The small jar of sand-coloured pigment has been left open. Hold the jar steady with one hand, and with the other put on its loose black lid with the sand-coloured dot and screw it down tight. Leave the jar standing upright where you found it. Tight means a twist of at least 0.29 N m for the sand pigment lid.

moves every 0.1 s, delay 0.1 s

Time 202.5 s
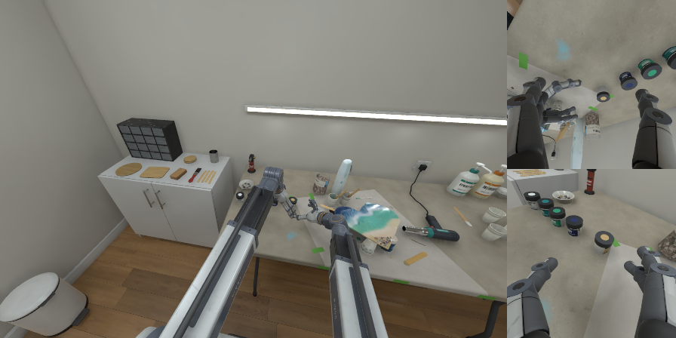C535 R562676406463550578585483551108t500440645i512573647m488557647e577640334 L532655396524594525437496577126t500576645i512426647m488426646e507602358

Ri500494500
Ri500494500
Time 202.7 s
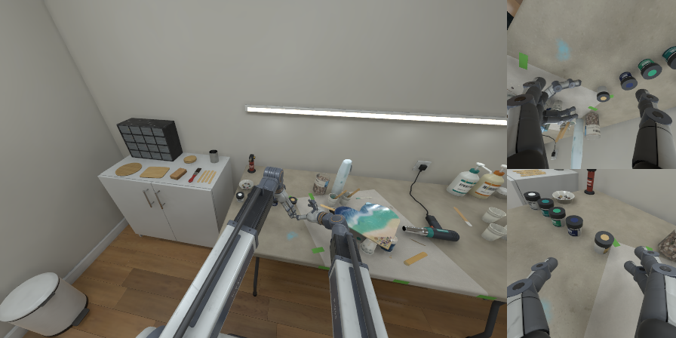C535 R562676406463550578585483551105t500440645i512568647m488557647e577640334 L532655396524594525437496577126t500576645i512426647m488426646e507602358

Ri500494500
Ri500493499
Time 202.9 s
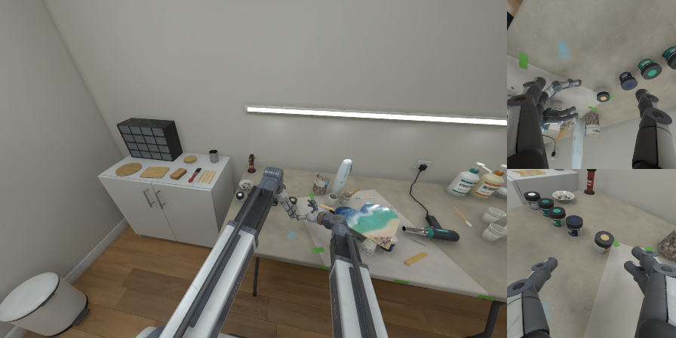C535 R562676406463550578585483551103t500440645i512564647m488557647e577640334 L532655396524594525437496577126t500576645i512426647m488426646e507602358

Ri500494499
done
